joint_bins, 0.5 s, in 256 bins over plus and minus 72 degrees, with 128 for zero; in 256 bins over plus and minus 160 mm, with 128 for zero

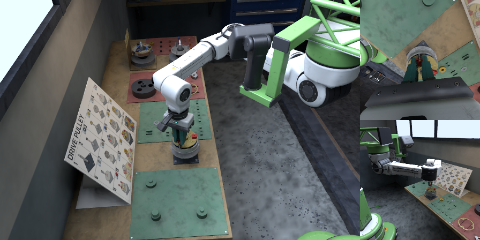R joints 16 89 -96 107 -93 84 -19, 666 260 124, 0 0 -100, 94 33 0, 15. Torso joints 419. Base. Camera 109 757 914, 54 -49 -68, -70 -72 -4

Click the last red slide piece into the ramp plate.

127 127 127 127 127 128 130 22 128 128 128 128
